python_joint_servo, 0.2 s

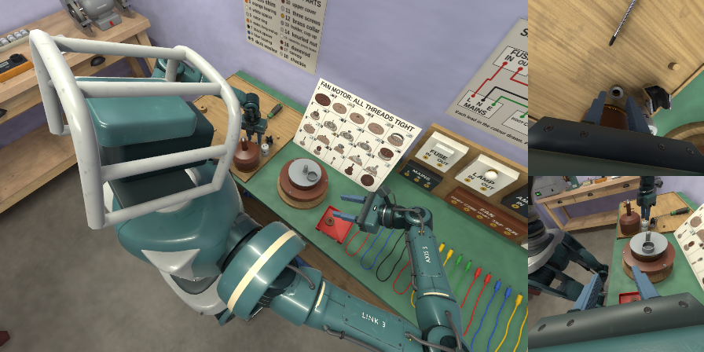R joints 73 75 -90 101 -34 69 -96, 374 -230 211, -17 85 -50, 98 20 0, 55. L joints 92 42 -124 90 -88 57 70, 478 251 54, 0 0 -100, 39 -92 0, 35. Torso joints 453. Base. Camera -10 -288 928, 36 37 -85, 68 -74 -3
right.servo_j([1.265, 1.306, -1.570, 1.769, -0.601, 1.198, -1.674])
right.gripper.move(0.055)
left.servo_j([1.597, 0.731, -2.160, 1.569, -1.541, 1.000, 1.220])
left.gripper.move(0.035)
torso.move(0.453)
base.move(0.000, 0.000, 0.000)

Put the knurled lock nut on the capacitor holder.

left.servo_j([1.544, 0.707, -2.163, 1.525, -1.560, 0.961, 1.217])
